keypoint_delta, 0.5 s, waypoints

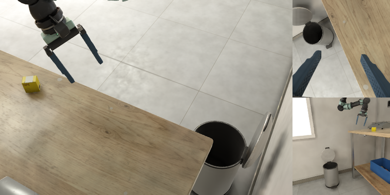R -174 594 603, 38 91 -13, -82 27 -51, 80. Camera 1558, -1 77 64, 100 1 0

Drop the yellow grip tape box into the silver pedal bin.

R366510554455515387424461439
